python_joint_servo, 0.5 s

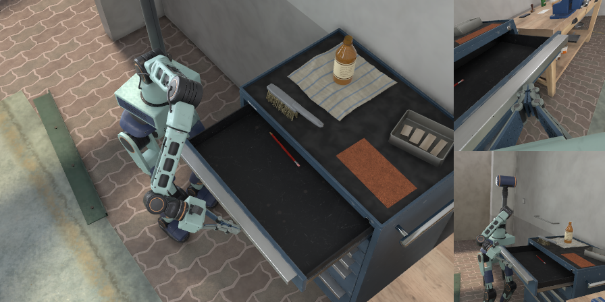R joints 19 59 -44 86 101 85 51, 618 -295 1013, 73 44 -53, 52 -86 0, 0. Torso joints 402. Camera 1181 -871 2607, -40 42 -82, 79 61 -7
arm.servo_j([0.336, 1.028, -0.776, 1.495, 1.759, 1.491, 0.895])
arm.gripper.move(0.000)
torso.move(0.402)

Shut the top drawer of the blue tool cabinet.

arm.servo_j([0.093, 0.923, -0.746, 1.706, 1.836, 1.342, 0.862])
